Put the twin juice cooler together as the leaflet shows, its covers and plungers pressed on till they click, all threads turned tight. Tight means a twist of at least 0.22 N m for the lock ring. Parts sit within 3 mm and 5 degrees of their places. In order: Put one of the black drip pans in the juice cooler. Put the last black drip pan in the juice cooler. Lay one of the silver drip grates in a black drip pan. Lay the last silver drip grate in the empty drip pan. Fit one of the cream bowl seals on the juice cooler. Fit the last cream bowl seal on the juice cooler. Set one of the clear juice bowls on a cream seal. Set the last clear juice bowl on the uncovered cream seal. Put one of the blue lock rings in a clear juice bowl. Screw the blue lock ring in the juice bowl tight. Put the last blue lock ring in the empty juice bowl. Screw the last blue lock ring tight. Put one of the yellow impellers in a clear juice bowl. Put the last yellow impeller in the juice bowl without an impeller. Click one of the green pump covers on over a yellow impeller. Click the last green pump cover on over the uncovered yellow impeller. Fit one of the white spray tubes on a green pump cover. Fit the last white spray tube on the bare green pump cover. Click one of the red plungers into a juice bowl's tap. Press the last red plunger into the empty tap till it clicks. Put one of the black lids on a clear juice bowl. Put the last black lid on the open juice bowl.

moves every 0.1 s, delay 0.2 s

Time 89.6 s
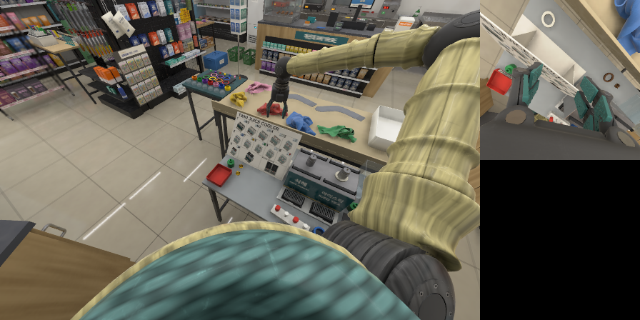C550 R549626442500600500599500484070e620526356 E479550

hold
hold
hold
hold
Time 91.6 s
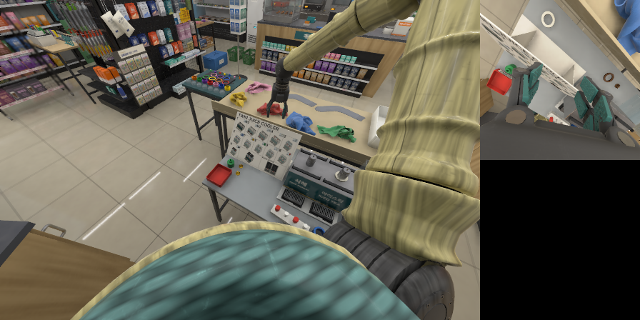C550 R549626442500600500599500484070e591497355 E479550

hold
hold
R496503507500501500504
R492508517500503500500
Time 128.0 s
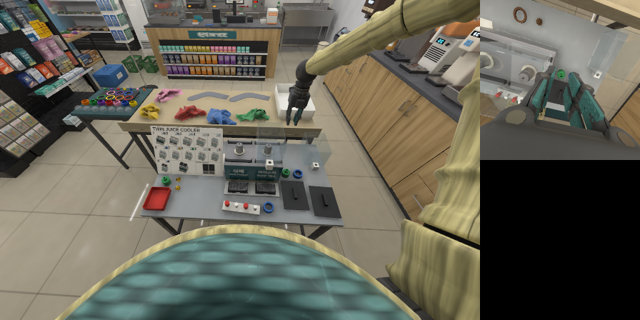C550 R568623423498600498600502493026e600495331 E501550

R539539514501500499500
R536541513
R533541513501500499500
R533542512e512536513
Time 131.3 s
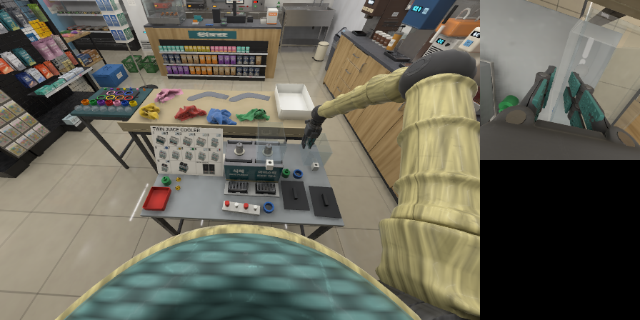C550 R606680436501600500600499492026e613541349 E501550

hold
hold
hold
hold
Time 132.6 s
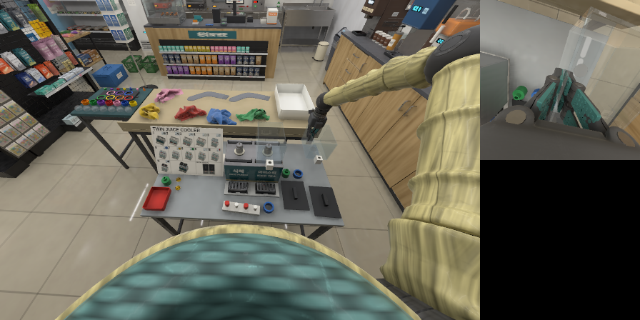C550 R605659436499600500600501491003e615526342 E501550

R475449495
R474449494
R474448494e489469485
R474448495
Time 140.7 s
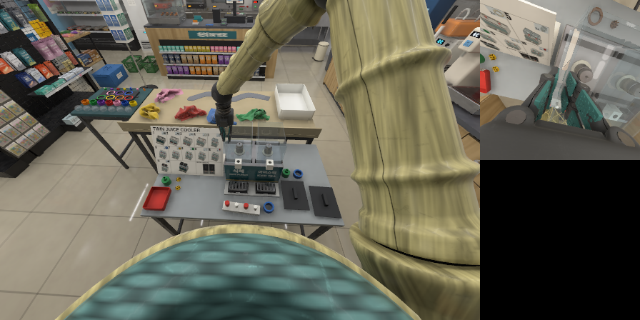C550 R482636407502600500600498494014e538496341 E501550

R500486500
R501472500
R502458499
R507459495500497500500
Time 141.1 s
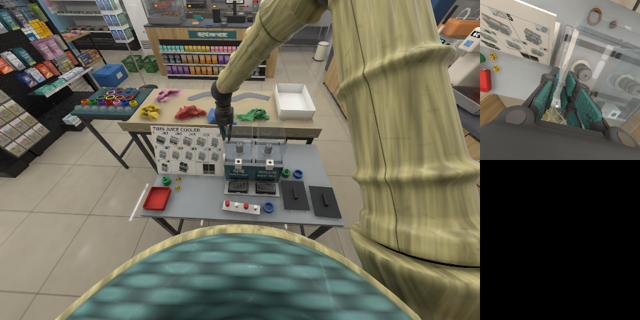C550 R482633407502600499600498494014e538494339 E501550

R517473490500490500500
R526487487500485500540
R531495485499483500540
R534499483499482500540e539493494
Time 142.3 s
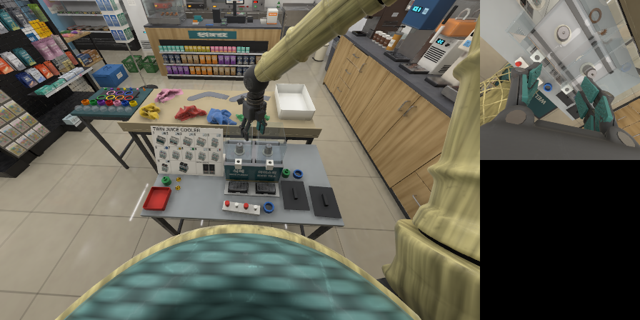C550 R515615390501600501584499554072e578479324 E501550

R534500482499482499500e540503485
R534499482500482499500
R534499482500482500500
R534500482499482500500
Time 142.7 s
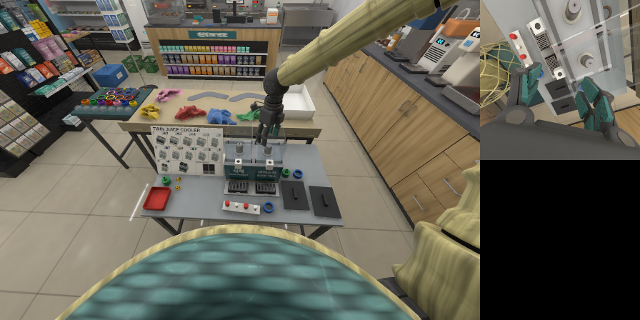C550 R530615382501600501566499575072e596480318 E501550

R533500483499482500500
R532503486499482500500e539511482
R530506488500482499500e536514485
R530512492500482499500
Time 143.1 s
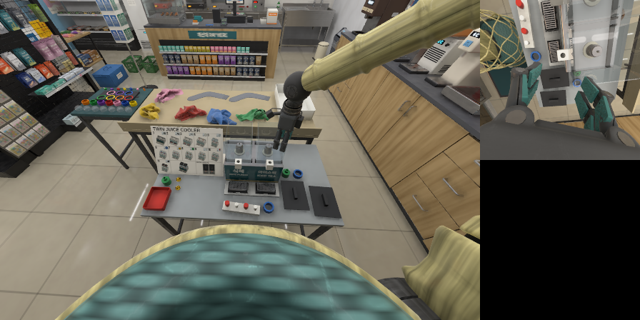C550 R545614374500600501542499591072e614482309 E501550

R531519497499482500500
R529529503499483500500
R526539511500485500500e517527513
R523544517500486499500e512530519
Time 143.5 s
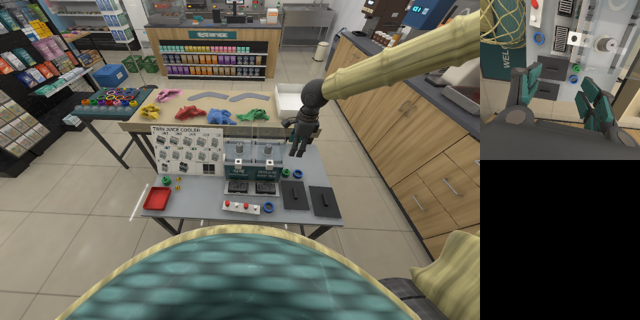C550 R559619371500600500516500599072e629490304 E501550

R521546519500486499500e508531522
R520547520501487500500e506531522
R519547519501487500500e505531522
R519547519501487500500e504533521
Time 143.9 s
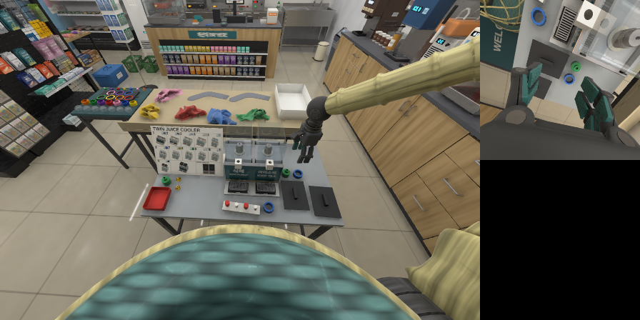C550 R571640378500600500490500600072e636506314 E501550

R519546520501487500500e503533520
R519546520500487500500e502533519
R519546520501486500500e501535519
R519547520501486500500e501536518
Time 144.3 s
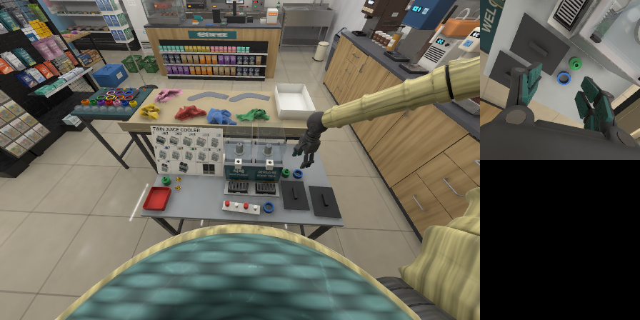C550 R579658386500600500473500596072e637518320 E501550

R518547519501487500500e500537517
R514544515501490500500e499534515
R508536509501495500500e496525513
R502523504e495516510
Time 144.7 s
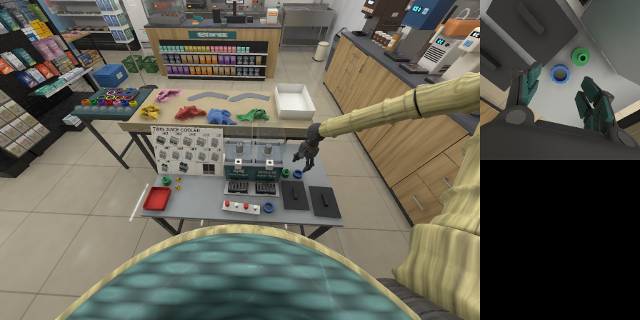C550 R588678394500600499453501588072e638534328 E501550

R499510501e498507504
hold
hold
hold
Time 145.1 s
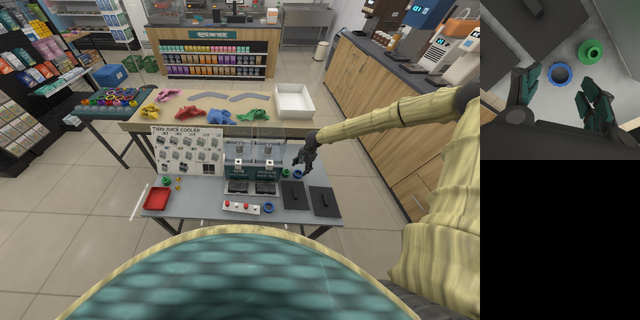C550 R590689396500600499449500586072e637542332 E501550

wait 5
R499501500
hold
hold
hold
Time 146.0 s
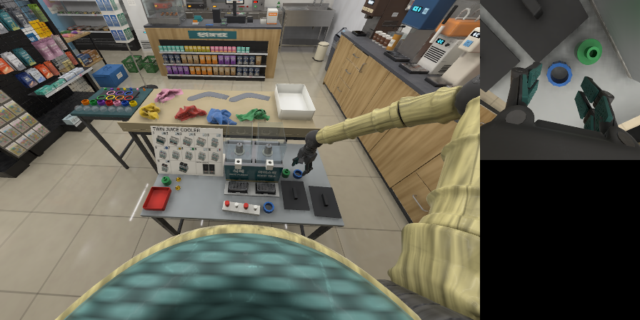C550 R590689397500600500449500586072e637542332 E501550

R500506500
R500514500
R500522500
R500525500
R500521499
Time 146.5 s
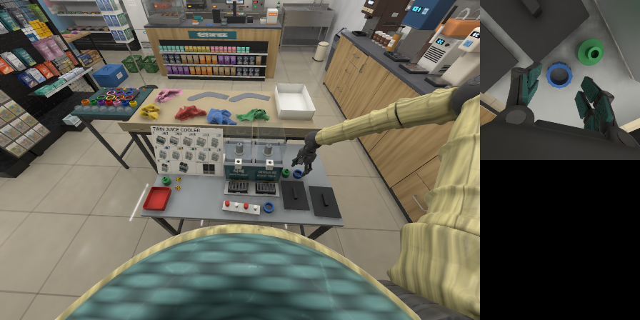C550 R590692397500600500450500586072e636543334 E501550

R501513500e499509503
R500506500e500505501
Re500501500
hold
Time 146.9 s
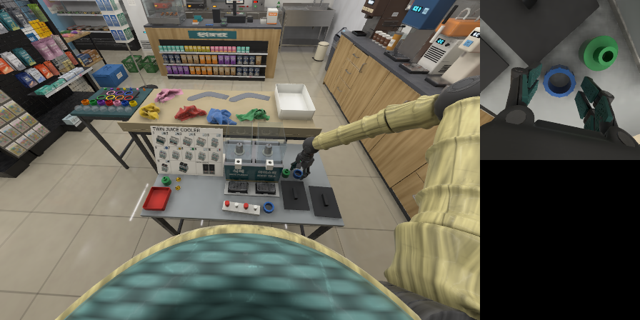C550 R590701397500600500450500586072e634549337 E501550

R499500499500500500474
hold
hold
hold
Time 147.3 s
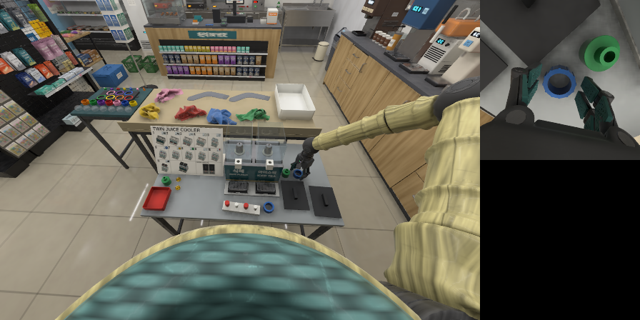C550 R590701397500600500450500586071e634549337 E501550

hold
hold
R499490499500499499500
R497479496500497499500
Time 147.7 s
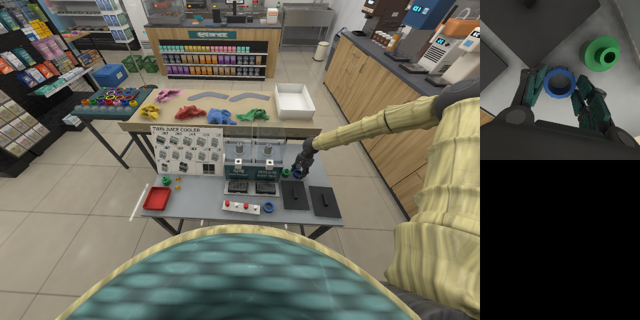C550 R590701397500600500450500586056e634549337 E501550

R493465490500493500500e509476486
R490455484500490500500e514471479
R489450482500488500500
R488450481499488500500
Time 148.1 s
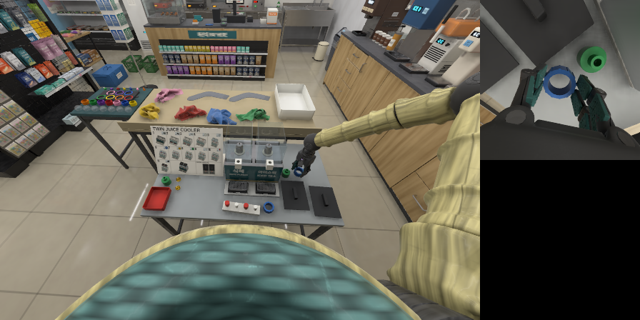C550 R588690393500600500443500582056e636542333 E501550

R487450481499488500500e512470475
R487450481499488500500e512473474
R488450481499488500500e510473474
R488450482499487500500e510474473
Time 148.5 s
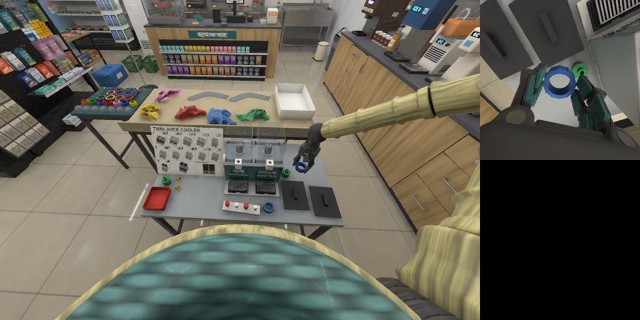C550 R583668385500600501429500571056e641528323 E501550

R488450482499487500500e509476473
R488450482499488500500e509478473
R487449483499488500500e507480474
R485450485499487500500e504481477
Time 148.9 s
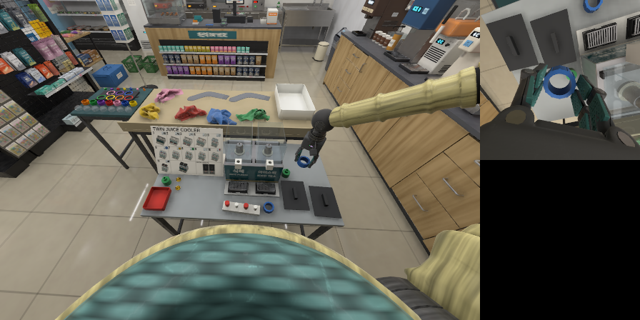C550 R578645377500600501417500556056e645516311 E501550

R480455493499485500500e499484486
R476460502499483500500e493486497
R478472508499482500500e490492505
R481484511500482500500e491497509
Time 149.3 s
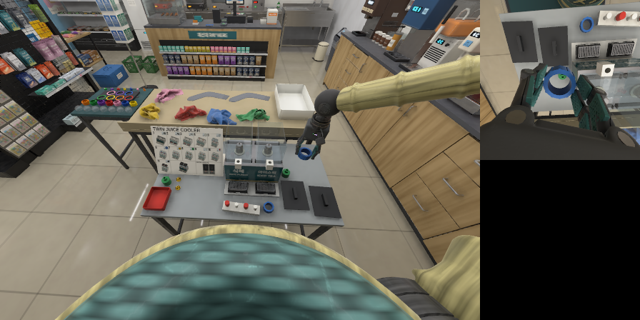C550 R571624373500600500407500538056e647508301 E501550

R483491514500481500500e490501514
R482492516500481500500
R480494520500482501500
R478497522500482500500
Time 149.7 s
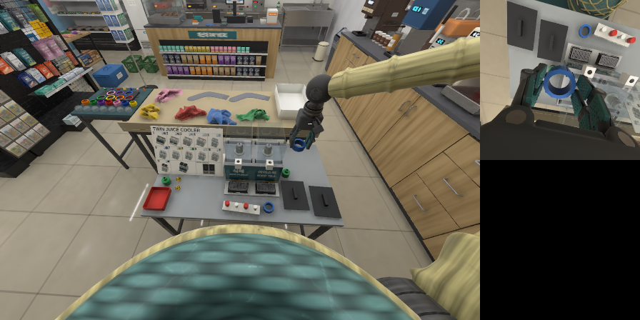C550 R563617378500600500400501510056e642505305 E501550

R478499524500481500500
R478499525501481500500
R478499526501481501500
R478499525501481501500e484510522
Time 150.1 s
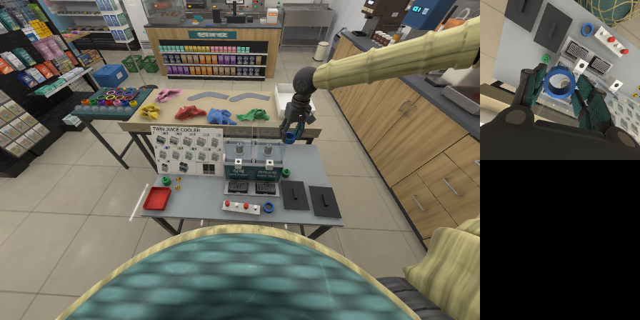C550 R553615388501600499402500481056e635506314 E501550

R478501523500482500500e484511522
R480504522500482500500
R482511520501483500500
R485519517501486500500
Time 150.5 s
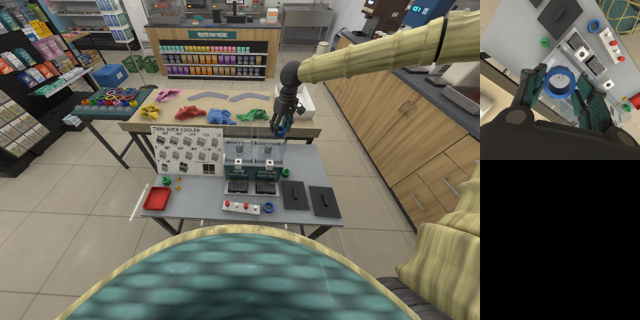C550 R544615399500600499411500454056e628510324 E501550

R489534512501492500500
R494546507e492522518
R498544503
R500533500
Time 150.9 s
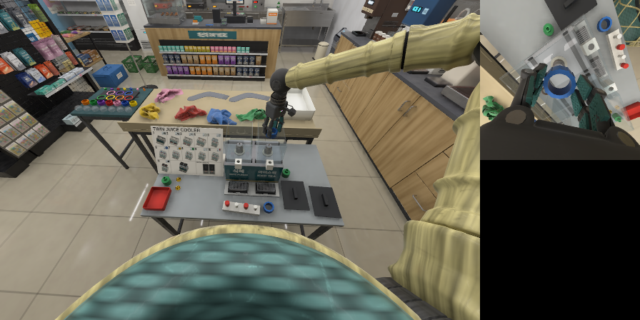C550 R538626406501600500420500440056e621516334 E501550

R500517498
hold
hold
R500501500
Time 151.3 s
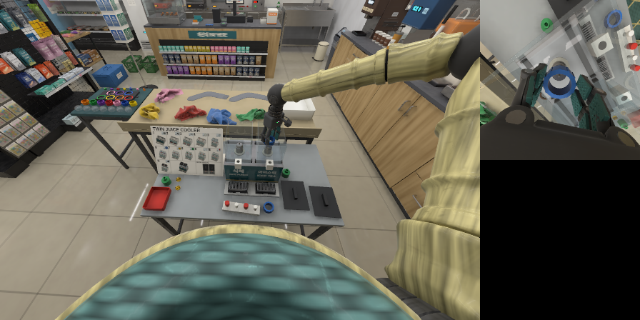C550 R538638406500600500420501440056e619522338 E501550

hold
hold
hold
hold
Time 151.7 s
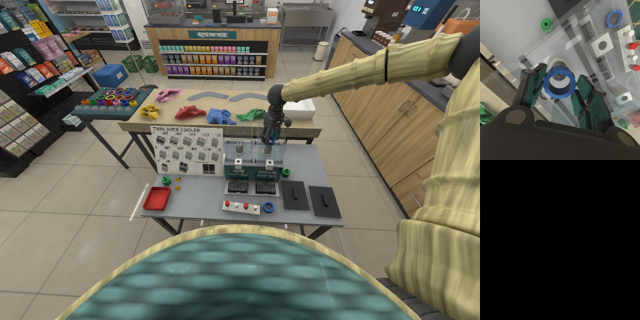C550 R538638406500600500420501440056e619522338 E501550

Re510514500
Re518526500
Re520530500
Re517528500
Re515529500
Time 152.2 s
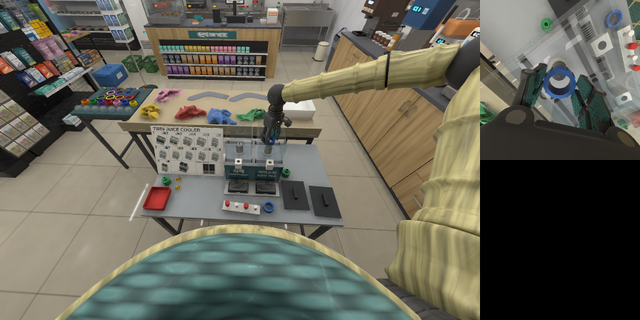C550 R538638406501600500420501440056e622528338 E501550

R498501499e513531501
Re513531500
R500501500e513531499
Re511530499
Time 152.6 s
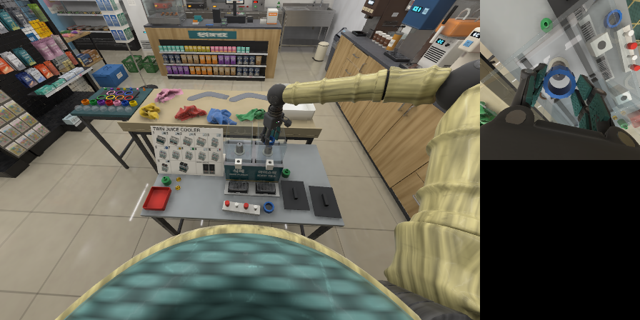C550 R538638406501600500420501440056e629541338 E501550

Re508530500
Re507531500
Re507530499
Re507530498
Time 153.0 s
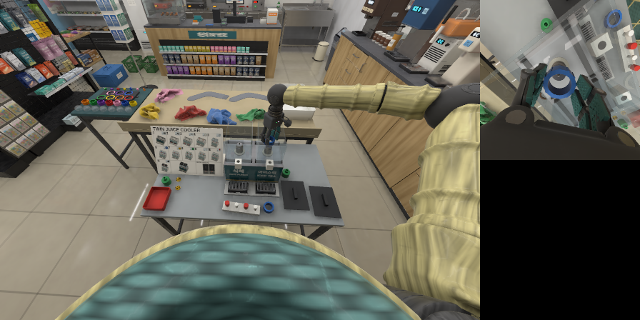C550 R538638406501600500420501440056e634554338 E501550

Re504528499
Re501520500
hold
hold
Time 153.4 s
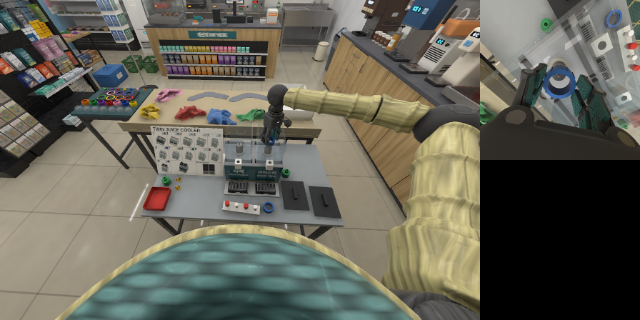C550 R538638406500600500420500440056e636567338 E501550

hold
hold
hold
R500506500500495500500
R501512500500491500500
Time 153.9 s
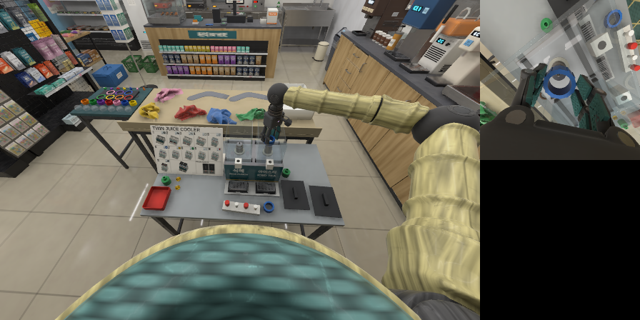C550 R538637406501600500420500440056e636568338 E501550

R501516500500490500500
R501516500500490500500
R501514500500493500500e501510500
R500513499
